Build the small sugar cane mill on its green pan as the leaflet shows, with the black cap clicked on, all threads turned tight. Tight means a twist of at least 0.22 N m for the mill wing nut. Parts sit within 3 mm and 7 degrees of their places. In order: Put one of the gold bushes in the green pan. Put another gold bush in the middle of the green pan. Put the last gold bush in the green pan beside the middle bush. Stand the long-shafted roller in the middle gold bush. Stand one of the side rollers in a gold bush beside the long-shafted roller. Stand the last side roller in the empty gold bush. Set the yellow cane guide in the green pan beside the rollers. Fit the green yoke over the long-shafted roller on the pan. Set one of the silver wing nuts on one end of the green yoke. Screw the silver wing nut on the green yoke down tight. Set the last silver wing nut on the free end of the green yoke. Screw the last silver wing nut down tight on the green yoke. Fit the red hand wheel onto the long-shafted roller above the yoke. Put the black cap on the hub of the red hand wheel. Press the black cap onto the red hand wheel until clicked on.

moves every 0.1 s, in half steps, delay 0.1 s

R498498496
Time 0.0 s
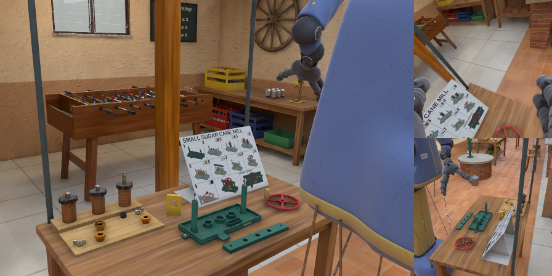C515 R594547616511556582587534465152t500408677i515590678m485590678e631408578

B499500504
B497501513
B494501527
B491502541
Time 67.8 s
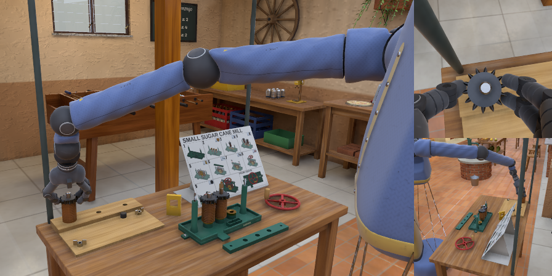C515 R381644550479587545589498545051t500464676i515535678m485539678e497523527

Ri500478494
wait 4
R502494496
hold
hold
hold
R502478498
R506462499
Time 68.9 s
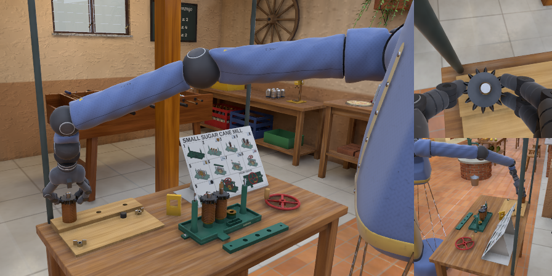C515 R381642549479587545589498545051t500464676i515534678m485539678e498522528

R517442506
R537430512502502500500
R563430526500512500500
R585438530500520500500
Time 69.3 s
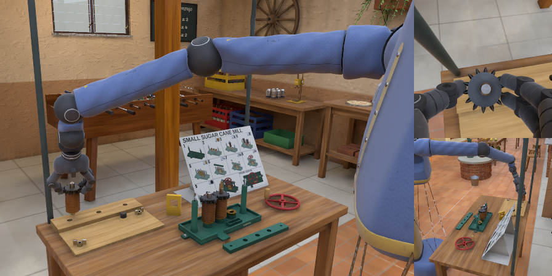C515 R388631552480586546591499542050t500464676i515534678m485539678e502511539

R598448536500526498500
R603452532500528498500
R603458530500530498500
R605464529500530498500
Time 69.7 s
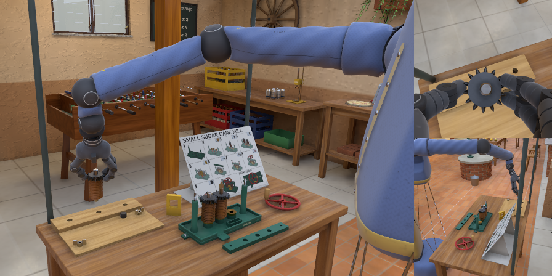C515 R409622560488586549597499525050t500464676i515534678m485539678e511503555

R609470529500530498500
R612474527498530498500e520412518
R614480528498530498500e513404508
R616478528500530498500m500471491e519420512
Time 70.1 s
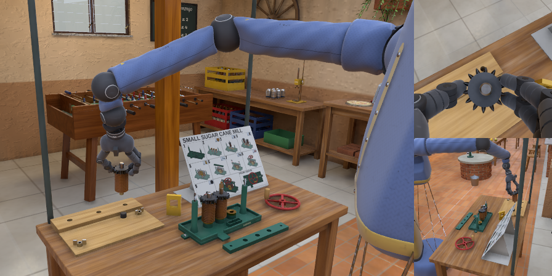C515 R431618566498586550600500505050t500464676i515534678m485539678e517490563

R619486528500532498500e531456530
R613490530498530498500e534470534
R613494532498530496500e531468528
R613498530498530498500e533476530
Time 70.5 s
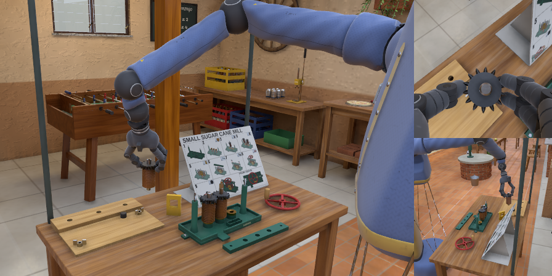C515 R458617573510587549598499482050t500464676i515534678m485538678e526480571

R612496525500530498500e540488539
R616500526500530498500e550500550
R614500524500530498500e544492539
R614504524500530498500e541480531
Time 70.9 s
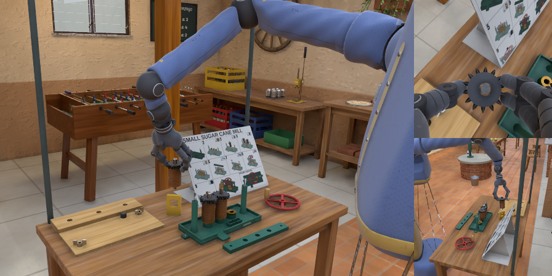C515 R479618578518587546593499464049t500464676i515534678m485538678e536476580

R612506519500530498500e542490533
R613510516500530498500e553504545
R614516508498530498500e555516547
R613520501498528498500e553522545
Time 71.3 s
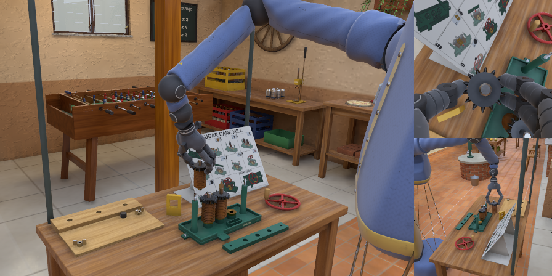C515 R502621581528587541584499445049t500464676i515534678m485538678e548475589

R610528489500524498500e544530537
R601534478500520498500e536534533
R583536466500512498500e520532520
R561532461e503530508
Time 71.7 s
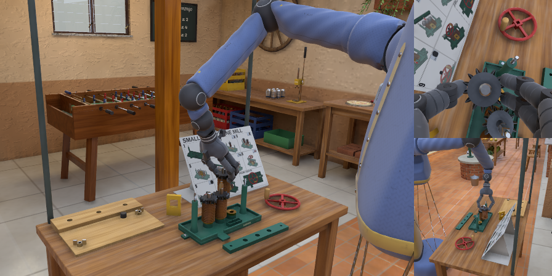C515 R523628578533587537575499434049t500464676i515534678m485538678e555480595

R540526465e498526504
R523516473e496520502
R510506483e496510500
R503498492500502500500
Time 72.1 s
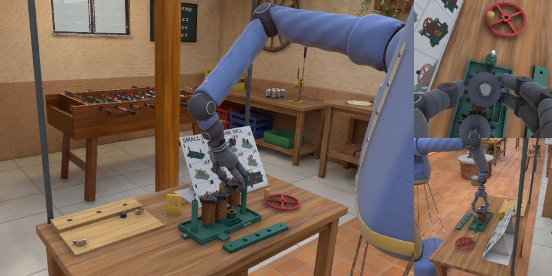C515 R529633572534586537575498434049t500464676i515534678m485538678e554484595

hold
hold
hold
hold
hold
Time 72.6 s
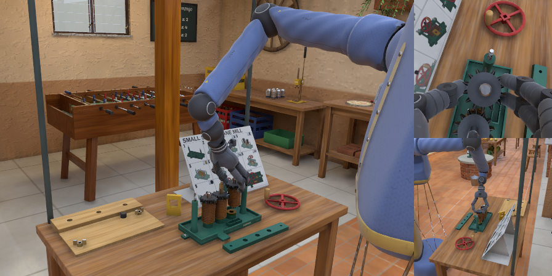C515 R529633572534586537575498434049t500464676i515534678m485538678e554484595

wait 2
R498496496498500502500
R498498496496498503500
R498498496492498503500
R498496496491498505500
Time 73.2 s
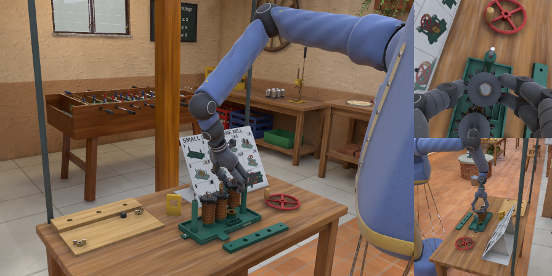C515 R529634572533588534575497434049t500464676i515534678m485538678e557484597

R497496496491500505500
R497498496491500505500
R497500496494498503500
R500504496
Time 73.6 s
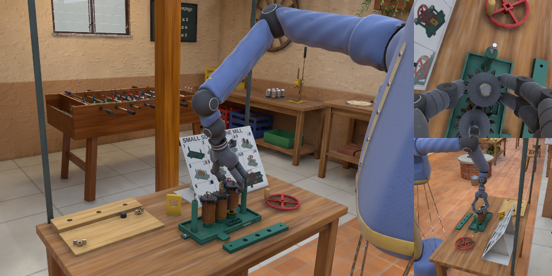C515 R528635572530591529576496435049t500464676i515534678m485538678e562484600

R500506496498500502500
R500506496
R500504498
R500504496
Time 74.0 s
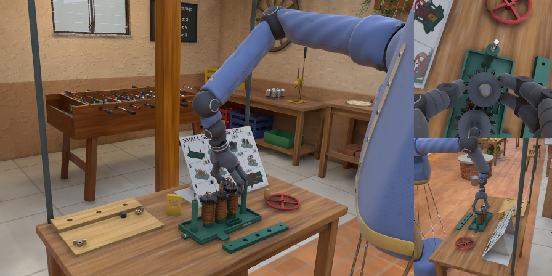C515 R528637572529592528576496435049t500464676i515534678m485538678e562486601

R500504496
R502504496
R502504496
R500504496
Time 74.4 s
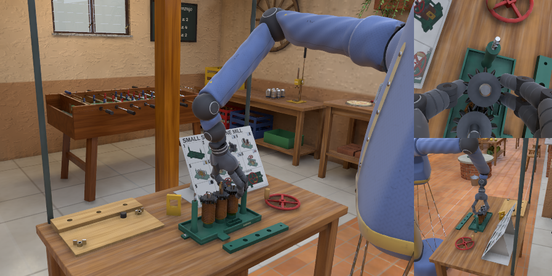C515 R528639572529592528576496435049t500464676i515534678m485538678e562488601

R500502496
hold
R500498496
hold
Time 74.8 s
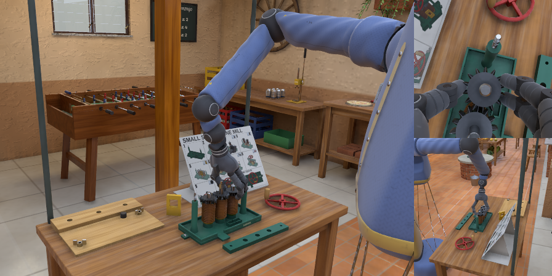C515 R528640572529592528576496435049t500464676i515534678m485538678e562488600

hold
R500494498
hold
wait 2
R502498496t500527491i500480494m500474493
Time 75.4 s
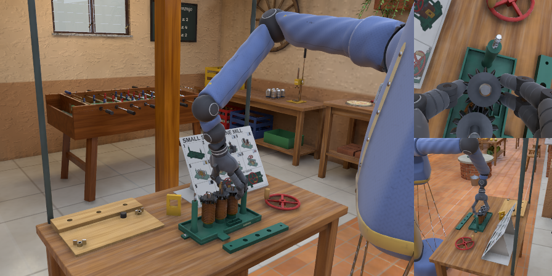C515 R528640572529592528576496435049t500464676i515534678m485538678e562488600

Rt500513497i500491498m500488498
Rt500499500i500501500m500501500
Rt500498500i500502500m500502500
Rt500498500i500503500m500503500
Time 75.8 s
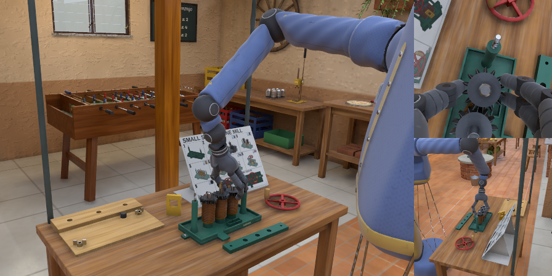C515 R528640572529592528576496435054t500461676i515535678m485540678e562488600

Rt500497500i500504500m500503500
Rt500493500i500509500m500507500
Rt500492500i500510500m500507500
Rt500493500i500509500m500503500
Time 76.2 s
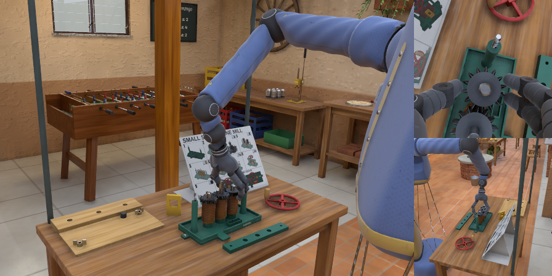C515 R528640572529592528576496435067t500455676i515543678m485546678e562488600

Rt500498500i500503500m500499500
Ri500499500
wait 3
R500496498
R500486498
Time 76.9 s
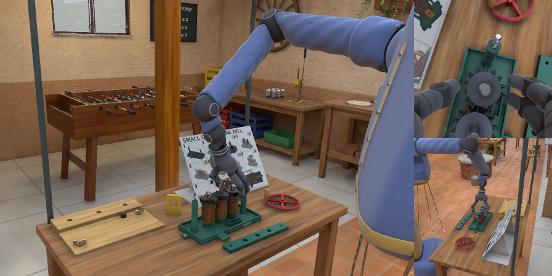C515 R528640572529592528576496435070t500453676i515545678m485546678e562488600

R500472498
R485454504502496504500
R466438514503492512500
R445430522504486521500e539454511
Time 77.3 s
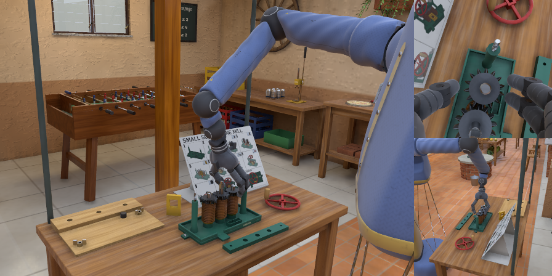C515 R525634573526592529577498437070t500453676i515545678m485546678e565483602

R430430526505482527500
R419440523503478527500
R408452515497476524500
R401474506492476517500e526528517
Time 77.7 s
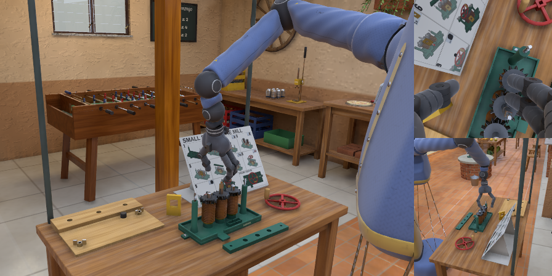C515 R507620578503595532585514449070t500453676i515545678m485545678e574476604

R396496498487476510500e509540513
R398520490481476504500
R399534484478476497500
R411544483475478493500e457556489
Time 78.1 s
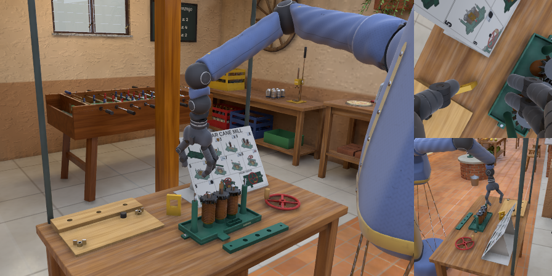C515 R488622578496598522591512461070t500453676i515545678m485545678e569483604

R425548487475480491500e463566492
R448544496481486494500e471556492
R468532500488492497500e475536491
R486516500e485522494
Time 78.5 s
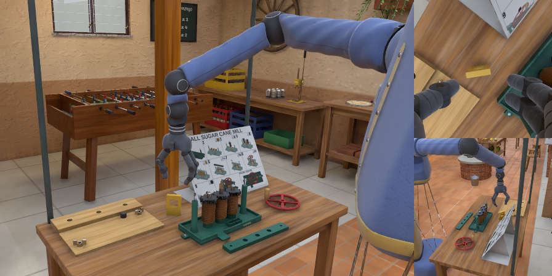C515 R473631576501600506596501471070t500453676i515545678m485545678e562492601

R496504498
hold
hold
R502510498t500502500i500498500m500498500
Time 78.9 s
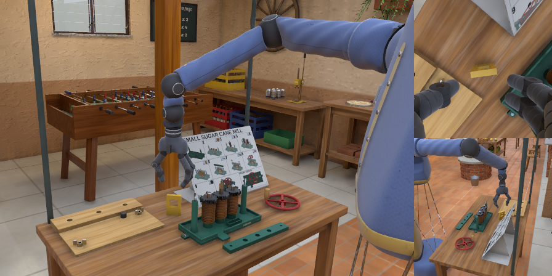C515 R472633576501600505596501472070t500453676i515545678m485545678e561493601

R502526498t500503500
R502544498500498500500t500509499i500493499m500493499
R500556498t500503500i500498500m500497500
R500560498t500499500i500500501m500499500
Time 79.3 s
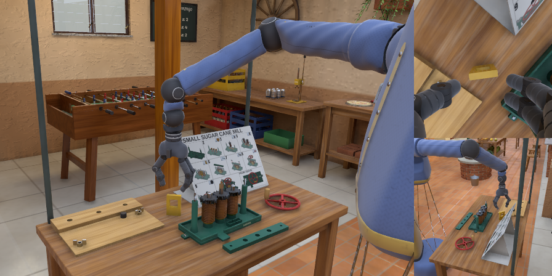C515 R472640576501600505596501473061t500458676i515541677m485542678e559498600

R502556498i500502501m500502501
R502540498m500502500
R502526498
R502510498
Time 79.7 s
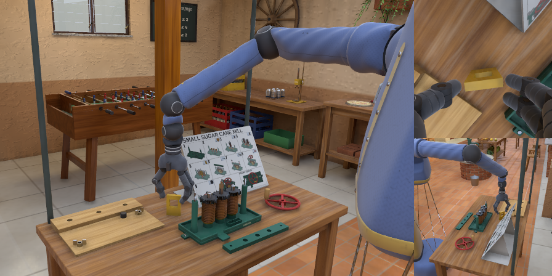C515 R472651576501600505596501473064t500456676i515543678m485543678e557504599

Re505516505
hold
hold
Rt500506500i500490500
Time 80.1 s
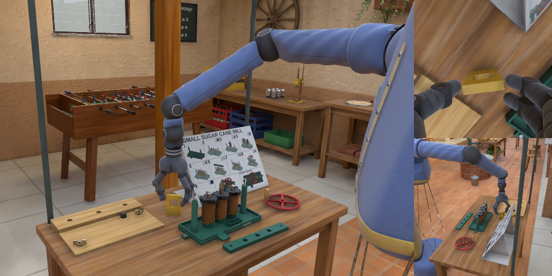C515 R472652577501600505596501473065t500456676i515543678m485543678e558505600

Ri500486500
Ri500486500
Ri500486500
Rt500504500i500486499
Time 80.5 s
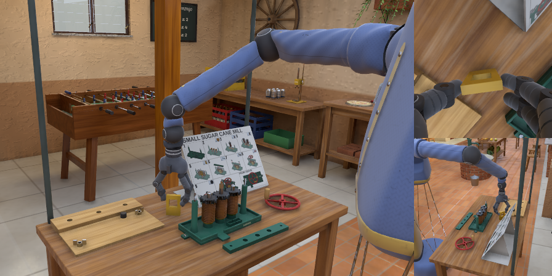C515 R472652577501600505596501473056t500460677i515533679m485543678e558505600

Rt500507500i500485499
Rt500510499i500485498
Rt500514498
Rt500518497
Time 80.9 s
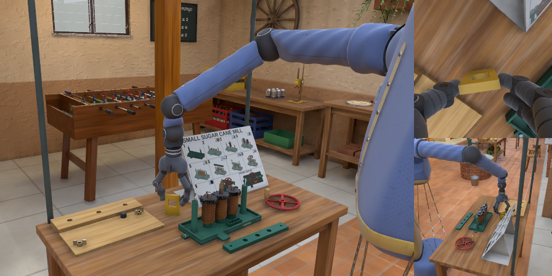C515 R472652577501600505596501473056t500458677i515530681m485543678e558505600

Rt500521496
R502500496
hold
R504500497t500499499
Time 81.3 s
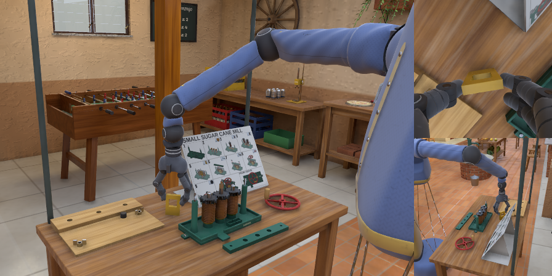C515 R472651576501600505596501473053t500463677i515534682m485543678e558505600

R504488497
R507472493t500498498
R510446483502494500500t500504498
R520428470504488498500t500511497
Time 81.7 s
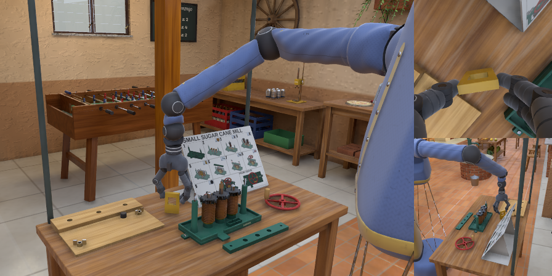C515 R473647575501600506597501474058t500455676i515527681m485543678e560502601

R527414457508482499500t500518497
R538410448510478497500
R549412443511476495500
R557418442511474495500e510448499
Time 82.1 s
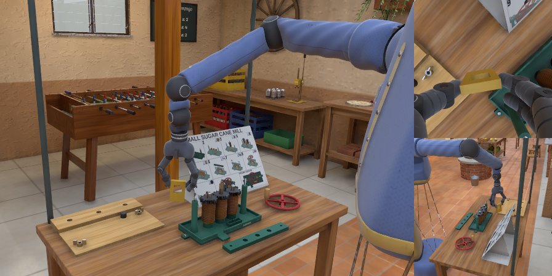C515 R482627565500599513600501491054t500461676i515532682m485543678e563491602

R565426441510474497500t500512498i500483496e514448500
R574432440510474497500
R583444443510476497500
R591454448510476497500
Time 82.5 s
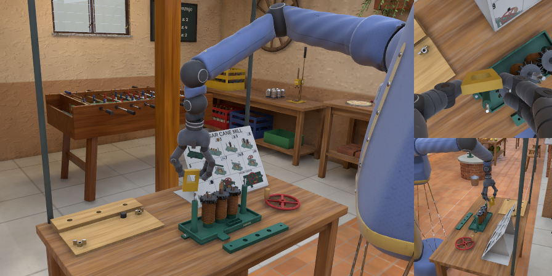C515 R495615555497598520600501507054t500461676i515532682m485543678e567481602

R598472453510474497500e521482507
R605488460510474497500e523490509
R606514470510476499500e521510511
R601538480510476501500e520530515
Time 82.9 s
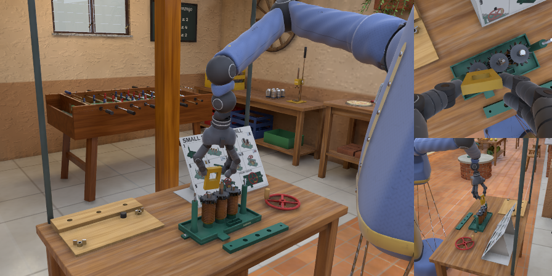C515 R519614547492596527596500528054t500461676i515532682m485543678e572479604

R592560489510474501500
R579576495510476499500
R564588502510480501500
R550590506508484501500e512578514
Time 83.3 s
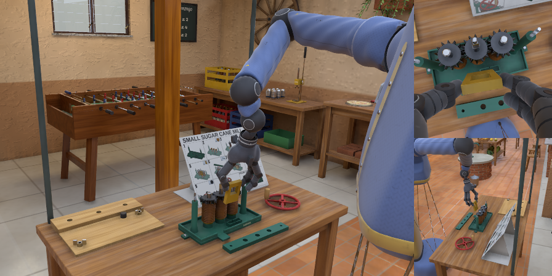C515 R534631547486594531590499543054t500461676i515532682m485543678e572491606

R531578512e526562515
R508562517e534546516
R494540519e538538517
R490520517e538528517
